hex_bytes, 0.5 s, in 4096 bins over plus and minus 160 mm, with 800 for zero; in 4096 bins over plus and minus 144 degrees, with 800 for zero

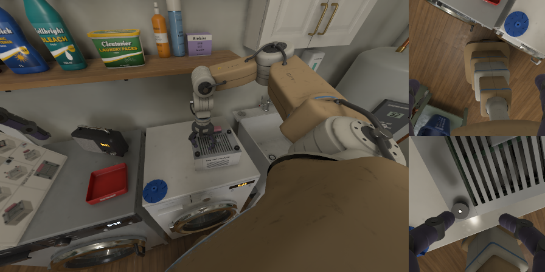R -7 478 421, -1 100 -1, 98 0 -21, 49, tips 0 -33 146, 0 33 147. L -338 161 120, 0 100 0, 71 0 71, 126, tips 0 75 146, 0 -74 147. Base. Head -45 44. Camera 647, 0 70 72, 100 0 0

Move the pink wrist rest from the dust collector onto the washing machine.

E188187B37FD802AC49A78008008008008008008017FE800800800800000800800800800800800800800800800800
